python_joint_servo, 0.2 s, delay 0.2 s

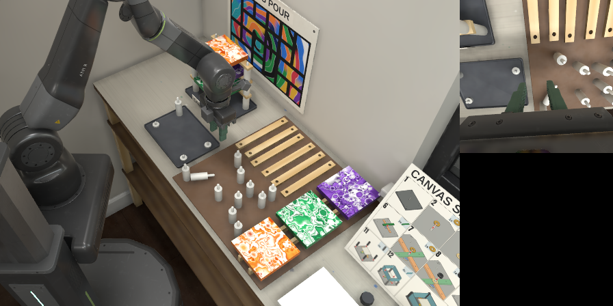R joints 58 45 95 1 40 -5, 252 -427 926, 1 0 -100, -81 -59 -1, 35. Torso joints 538. Base. Camera -627 -461 1919, 63 0 -78, 0 -100 0
arm.servo_j([1.012, 0.784, 1.656, 0.011, 0.700, -0.082])
arm.gripper.move(0.035)
torso.move(0.538)
base.move(0.000, 0.000, 0.000)

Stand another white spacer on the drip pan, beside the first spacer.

arm.servo_j([1.196, 0.837, 1.578, 0.003, 0.724, -0.259])
